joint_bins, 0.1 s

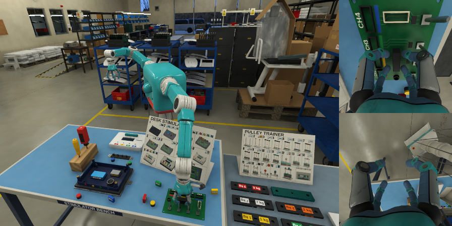R joints 94 92 -75 118 -67 94 129, 362 -361 323, -2 0 -100, -13 99 0, 61, tips 0 -37 123, 37 0 123, 0 37 123, -37 0 123. L joints 27 99 -98 58 -25 45 40, 149 798 15, 0 0 -100, -24 97 0, 39, tips 0 27 123, 26 0 122, 0 -26 122, -26 0 122. Torso joints 557. Base. Camera 383 1369 800, -26 -85 -45, -95 31 -2

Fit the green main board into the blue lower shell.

128 128 128 128 128 128 128 123 128 128 128 128 128 128 128 128 128 128 128 128 128 127 128 127 128 128 128 85 128 128 128 128 128 128 128 128 128 128 128 128 128 128 128 128
